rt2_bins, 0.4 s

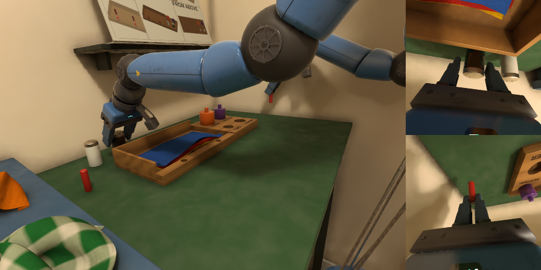R 498 -330 117, 52 -4 -85, 8 100 0, 13. L 730 227 54, 59 0 -81, 0 100 0, 53. Base. Camera 170 531 249, 59 -74 -33, -79 -61 -6

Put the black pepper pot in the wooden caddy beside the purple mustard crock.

0 128 128 128 128 128 128 234 128 128 128 128 128 128 147 128 128 128
